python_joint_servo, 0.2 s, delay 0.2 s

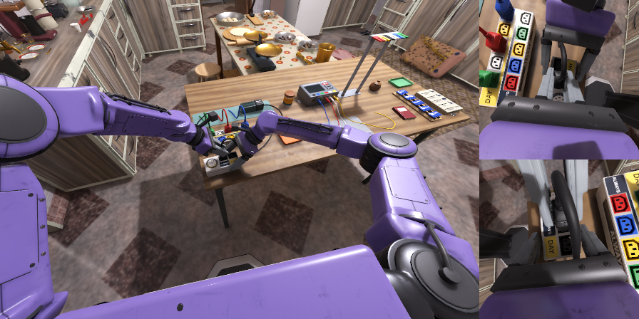R joints 79 41 85 87 -40 -62 129, 526 -52 44, -9 69 -72, 99 12 0, 76. L joints 130 -1 22 92 48 -37 89, 536 -27 95, 7 -61 -79, -99 -12 0, 22. Torso joints 727. Camera 121 -13 612, 57 -11 -82, -19 -98 0
right.servo_j([1.378, 0.718, 1.476, 1.521, -0.693, -1.090, 2.249])
right.gripper.move(0.076)
left.servo_j([2.267, -0.024, 0.392, 1.599, 0.836, -0.641, 1.548])
left.gripper.move(0.022)
torso.move(0.727)

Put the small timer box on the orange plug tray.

right.servo_j([1.312, 0.748, 1.526, 1.492, -0.602, -1.095, 2.132])
left.servo_j([2.261, -0.067, 0.404, 1.557, 0.842, -0.652, 1.591])
left.gripper.move(0.000)
